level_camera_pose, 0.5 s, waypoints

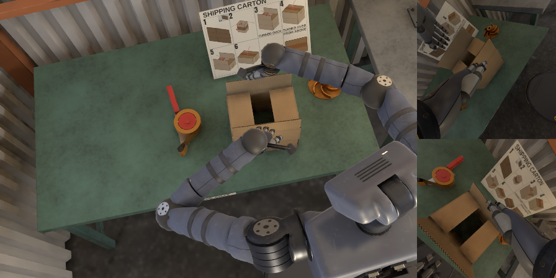R 34 1367 719, 17 89 -42, -34 45 82, 30, tips 56 104 74, 27 144 97, 5 154 102, -17 142 101, -40 123 85. L 9 1381 490, -7 95 -32, -23 -32 -92, 30, tips 56 -103 75, 27 -144 97, 5 -154 102, -18 -145 97, -40 -123 85. Base. Camera 1674, -11 92 37, 99 12 0
R508842430517589458466545582030t500500500i500500500m500500500r500500500l500500500 L502845373493595468477468408030t500500500i500500500m500500500r500500500l500500500 B500500500

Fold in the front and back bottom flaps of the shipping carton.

R510851415517589459465545582030i500499501m500499501r500503496 L502857385495597477481477405030i500501500m500499500
